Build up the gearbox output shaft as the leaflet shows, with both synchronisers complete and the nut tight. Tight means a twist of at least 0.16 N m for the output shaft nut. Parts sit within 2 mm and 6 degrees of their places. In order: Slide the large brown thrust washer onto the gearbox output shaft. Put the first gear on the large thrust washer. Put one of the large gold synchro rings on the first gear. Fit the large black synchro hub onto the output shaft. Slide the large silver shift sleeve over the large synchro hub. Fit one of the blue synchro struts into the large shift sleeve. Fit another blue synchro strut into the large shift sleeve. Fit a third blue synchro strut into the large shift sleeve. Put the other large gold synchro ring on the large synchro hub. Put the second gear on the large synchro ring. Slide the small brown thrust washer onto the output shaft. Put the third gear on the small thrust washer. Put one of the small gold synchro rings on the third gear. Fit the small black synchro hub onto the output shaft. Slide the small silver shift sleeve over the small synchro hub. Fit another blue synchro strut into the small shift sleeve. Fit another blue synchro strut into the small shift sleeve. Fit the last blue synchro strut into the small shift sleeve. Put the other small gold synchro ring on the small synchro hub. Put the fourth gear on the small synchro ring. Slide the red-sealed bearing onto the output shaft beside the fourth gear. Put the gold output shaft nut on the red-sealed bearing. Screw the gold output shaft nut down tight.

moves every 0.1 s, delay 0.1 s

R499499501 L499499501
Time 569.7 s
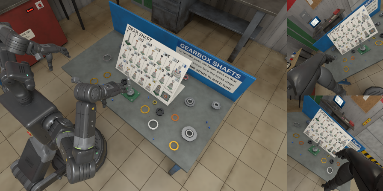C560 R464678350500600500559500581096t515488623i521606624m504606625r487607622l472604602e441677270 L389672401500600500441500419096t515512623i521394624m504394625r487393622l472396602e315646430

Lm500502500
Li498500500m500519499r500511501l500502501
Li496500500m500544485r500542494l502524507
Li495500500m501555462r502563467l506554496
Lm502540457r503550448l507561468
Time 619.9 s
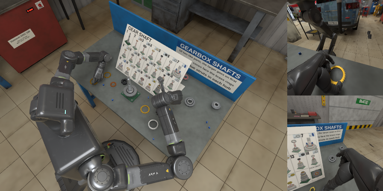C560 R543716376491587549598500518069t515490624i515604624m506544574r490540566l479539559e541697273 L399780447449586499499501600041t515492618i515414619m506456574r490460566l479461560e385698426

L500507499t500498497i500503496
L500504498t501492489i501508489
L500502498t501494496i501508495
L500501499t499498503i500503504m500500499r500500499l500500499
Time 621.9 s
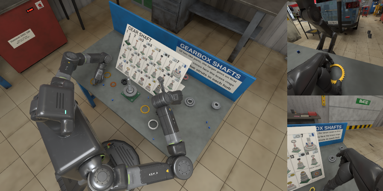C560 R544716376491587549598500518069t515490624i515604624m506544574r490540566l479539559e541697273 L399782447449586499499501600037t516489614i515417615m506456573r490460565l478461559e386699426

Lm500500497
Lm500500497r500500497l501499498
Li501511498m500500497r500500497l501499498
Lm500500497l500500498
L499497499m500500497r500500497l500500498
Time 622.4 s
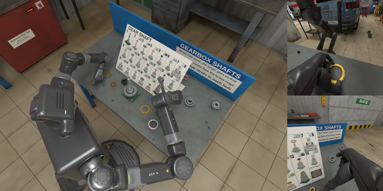C560 R544716376491587549598500518069t515490624i515604624m506544574r490540566l479539559e541697273 L399782447449586499499501600037t516489614i515417615m506456569r490460561l479460555e386699426

L500494498
L501489498m500500497r500499497l500499498
L503483497
L510475495501495500500
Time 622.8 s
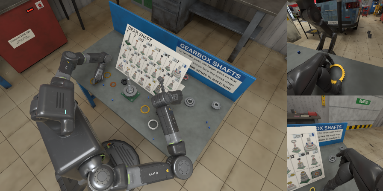C560 R543716376491587549598500518069t515490624i515604624m506544574r490540566l479539559e541697273 L399780447449586499500501600037t515489615i515417615m506456565r490459558l479459552e384697426

L519469492501490500500t501489498m500499498r499499499l500499499
L531463487500484500500
L539460484499481500500e501487503
L544457482500479500500r500498499e501487503
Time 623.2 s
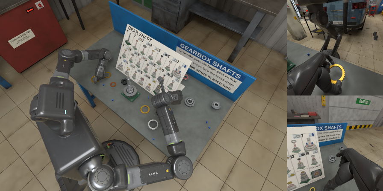C560 R543716376491587549598500518069t515490624i515604624m506544574r490540566l479539559e541697273 L408767444450586492484500599037t516489615i515417615m506455563r490459557l478458551e383692427

L545456481500478500500e499487502
L545456481500477500500e499489502
L544456482499477500500e500489502
L544455481499477500500
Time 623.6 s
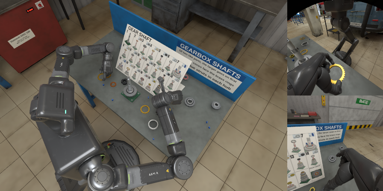C560 R544716376491587549598500518069t515490624i515604624m506544574r490540566l479539559e541697273 L427750437454586477455500589037t516489615i515417615m506455563r490457556l478458551e382687428

L545455480500477500500
L545456480500477500500
L544456481500477500500
L545458480500477500500
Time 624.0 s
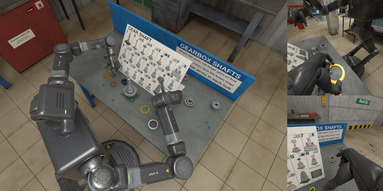C560 R544716376491587549598500518069t515490624i515604624m506544574r490540566l479539559e541697273 L445733429464586464430500571037t516489615i515417615m506455563r490457556l478458551e382684428

L546462480500478500500
L547473479500479500500
L546485479499480500500e511497502
L538499482499484500500e508498501
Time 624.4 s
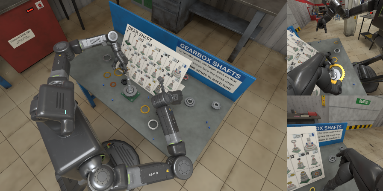C560 R543716376491587549598500518069t515490624i515604624m506544574r490540566l479539559e541697273 L465720421475586455412500547037t516489615i515417615m506455563r490457556l478458551e386682429

L527509487500488500500e508502501
L515515492501493500500
L506515495
L501509498
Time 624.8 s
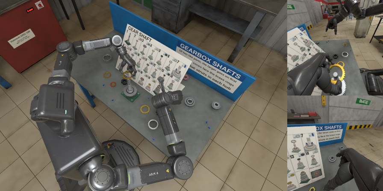C560 R544716376491587549598500518069t515490624i515604624m506544574r490540566l479539559e541697273 L475724417482586452406500534037t516489615i515417615m506455563r490457556l478458551e388683429

L500503499500500499500
hold
Lt502489499
hold
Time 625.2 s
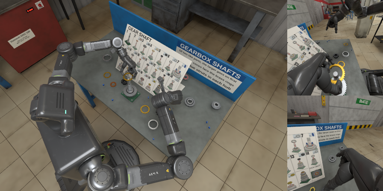C560 R543716376491587549598500518069t515490624i515604624m506544574r490540566l479539559e541697273 L475726417483586451406500534037t516489615i515417615m506455563r490457556l478458551e388683429

L499502499
L499509499
L499519499
L500528498
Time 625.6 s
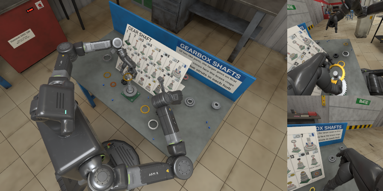C560 R544716376491587549598500518069t515490624i515604624m506544574r490540566l479539559e541697273 L475728417483586451406500534037t517489615i515417615m506455563r490457556l478458551e388685429

L500537498
L500544498
L500549499e507515498
L500549499
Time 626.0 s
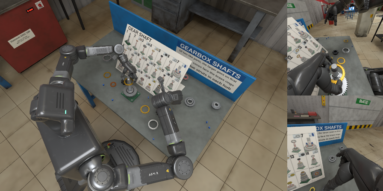C560 R544716376491587549598500518069t515490624i515604624m506544574r490540566l479539559e541697273 L475744417483586451406500534037t517489615i515417615m506455563r490457556l478458551e390691429

L500544499
L499536499
L499527499
L499518499
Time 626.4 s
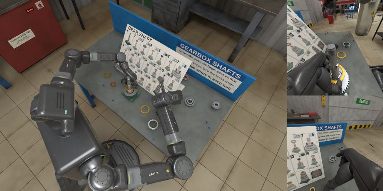C560 R544716376491587549598500518069t515490624i515604624m506544574r490540566l479539559e541697273 L475762417482585451406500534037t517489615i515417615m506455563r490457556l478458551e393697427

L500511498
L500507499
L500505499t500495499i500506499
Lt500501500i500501500
